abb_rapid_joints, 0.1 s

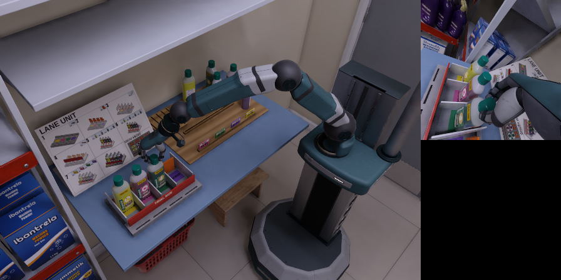R joints 37 39 77 27 0, 620 -403 1036, -1 0 -100, 80 -60 0, 25, tips 15 26 124, 21 65 125, 5 65 125. Torso joints 647. Base. Camera 1045 350 2022, -47 -50 -72, -73 68 1
MoveAbsJ [36.9,39.1,77.4,26.8,-0.4], vmax, fine, tool0;
g_MoveTo 24.6;
Set_thumb [15.3,25.6,124.4];
Set_index [21.5,65.5,125.3];
Set_middle [4.6,65.1,125.3];
Set_torso [646.9];
Set_base [0.0,0.0,0.0];

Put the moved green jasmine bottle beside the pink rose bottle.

MoveAbsJ [36.9,38.9,77.3,27.1,-0.4], vmax, fine, tool0;
g_MoveTo 9.9;
Set_thumb [17.0,42.4,120.4];
Set_index [20.7,54.1,121.7];
Set_middle [4.8,60.4,123.7];
Set_base [0.1,0.0,0.0];
